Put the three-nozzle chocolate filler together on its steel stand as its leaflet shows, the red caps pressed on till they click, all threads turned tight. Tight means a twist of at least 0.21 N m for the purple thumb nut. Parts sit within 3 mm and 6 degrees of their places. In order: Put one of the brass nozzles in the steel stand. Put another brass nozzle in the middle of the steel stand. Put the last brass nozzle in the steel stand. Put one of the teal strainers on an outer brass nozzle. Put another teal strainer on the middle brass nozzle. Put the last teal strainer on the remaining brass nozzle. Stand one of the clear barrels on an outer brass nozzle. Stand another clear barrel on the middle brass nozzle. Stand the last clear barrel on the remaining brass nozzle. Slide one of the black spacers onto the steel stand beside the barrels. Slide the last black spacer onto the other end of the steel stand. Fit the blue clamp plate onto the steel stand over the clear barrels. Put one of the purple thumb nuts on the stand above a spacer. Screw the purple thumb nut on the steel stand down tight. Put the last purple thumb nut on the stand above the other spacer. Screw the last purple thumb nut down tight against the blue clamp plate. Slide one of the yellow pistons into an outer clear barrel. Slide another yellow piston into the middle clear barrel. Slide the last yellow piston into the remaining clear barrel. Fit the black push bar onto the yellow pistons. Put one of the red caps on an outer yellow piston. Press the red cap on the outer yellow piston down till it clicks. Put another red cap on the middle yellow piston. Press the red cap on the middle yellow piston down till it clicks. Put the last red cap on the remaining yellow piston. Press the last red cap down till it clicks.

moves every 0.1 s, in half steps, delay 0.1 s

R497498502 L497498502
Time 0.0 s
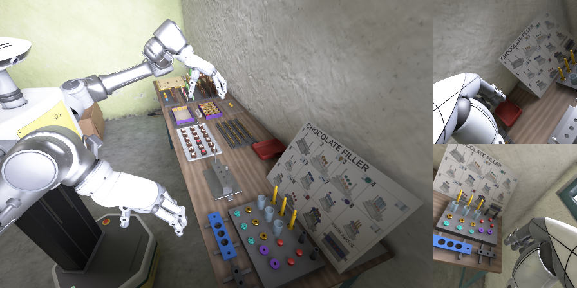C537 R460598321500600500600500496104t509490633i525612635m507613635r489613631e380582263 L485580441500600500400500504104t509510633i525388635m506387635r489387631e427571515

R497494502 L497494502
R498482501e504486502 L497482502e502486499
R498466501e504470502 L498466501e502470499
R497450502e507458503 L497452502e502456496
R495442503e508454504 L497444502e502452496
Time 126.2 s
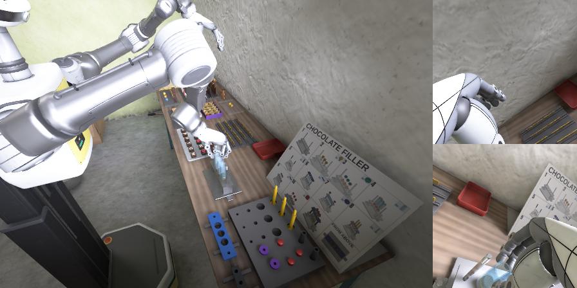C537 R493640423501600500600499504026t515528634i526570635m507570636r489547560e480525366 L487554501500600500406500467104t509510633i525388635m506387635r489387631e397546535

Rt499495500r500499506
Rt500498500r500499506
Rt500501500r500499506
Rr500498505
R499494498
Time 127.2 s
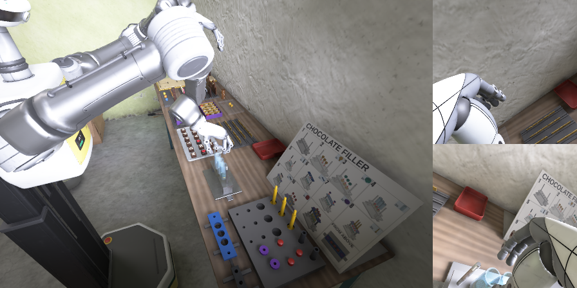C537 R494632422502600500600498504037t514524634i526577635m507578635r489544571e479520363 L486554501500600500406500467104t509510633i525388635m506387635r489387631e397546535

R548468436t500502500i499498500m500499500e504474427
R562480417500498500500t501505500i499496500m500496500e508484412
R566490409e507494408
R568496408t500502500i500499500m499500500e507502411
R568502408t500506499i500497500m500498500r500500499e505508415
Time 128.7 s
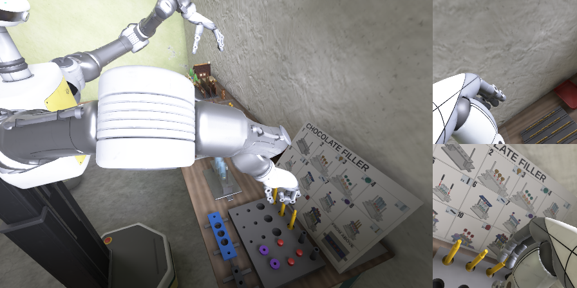C537 R543634358500600500600500505027t515529634i526573635m507573635r489544572e477527303 L487554500500600500406500467104t509510633i525388635m506387635r489387631e396546535

R565526412500498500500
R562530414
R558532419
R554534429
R539532447
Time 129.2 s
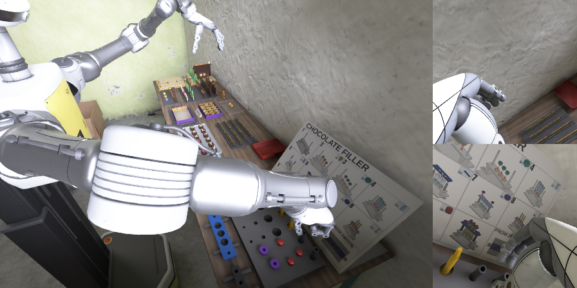C537 R559642336499600500600501506027t515529634i526573635m507573635r489544572e476539294 L487554500500600500406500467104t509510633i525388635m506387635r489387631e396546535

R525528466
R510516486
hold
hold
hold
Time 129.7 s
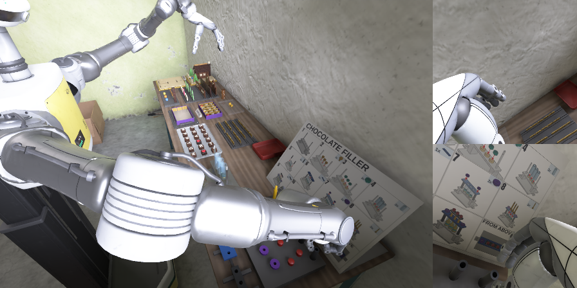C537 R564647329500600500600500506027t515529634i526573635m507573635r489544572e476546292 L487554500500600500406500467104t509510633i525388635m506387635r489387631e396546535

hold
hold
hold
R495496503
hold
hold
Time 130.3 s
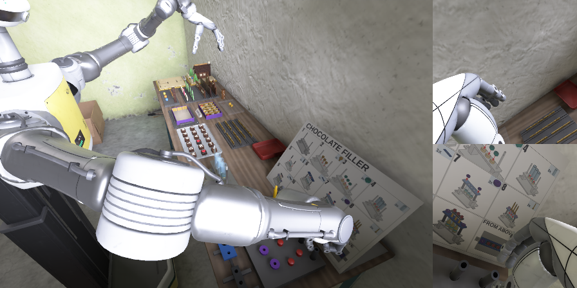C537 R564647330500600500600500506027t515529634i526573635m507573635r489544572e477546292 L487554500500600500406500467104t509510633i525388635m506387635r489387631e396546535

hold
R498504501
R499510503
R498514504
R497516502
R497518499
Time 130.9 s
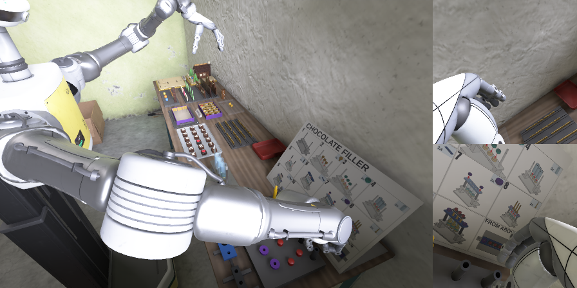C537 R564649330500600500600500506027t515529634i526573635m507573635r489544572e477548293 L487554500500600500406500467104t509510633i525388635m506387635r489387631e396546535

R497516499
R496510501
R496506501
hold
hold
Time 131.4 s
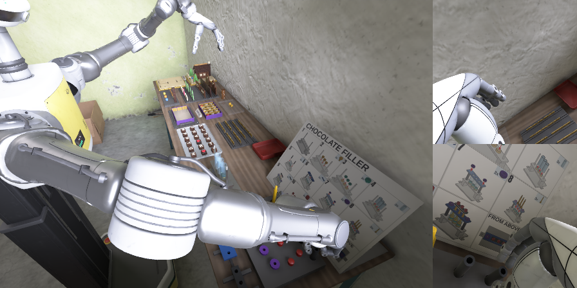C537 R564653330500600500600500506027t515529634i526573635m507573635r489544572e478550294 L487554500500600500406500467104t509510633i525388635m506387635r489387631e396546535

Ri500499500m500498500
Rt501504500i500495500m500495500
hold
Ri500495500m500495500
Rt500503501i500495500m500495500
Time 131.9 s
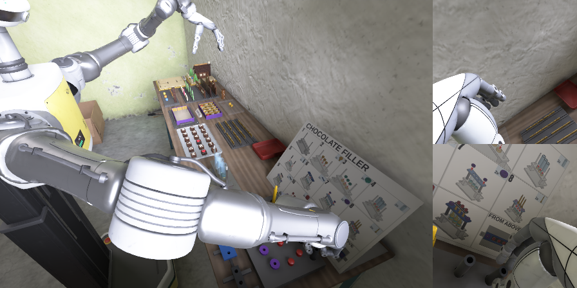C537 R564653330500600500600500506020t516533634i526568635m507568635r489544572e478550294 L487554500500600500406500467104t509510633i525388635m506387635r489387631e396546535

Ri500495500m500495500
Rt500503500i500495500m500495500
Rt501505500i500495500m500495500
Rt501506500i500495500m500495500
Rt500501500i500494500m500495500
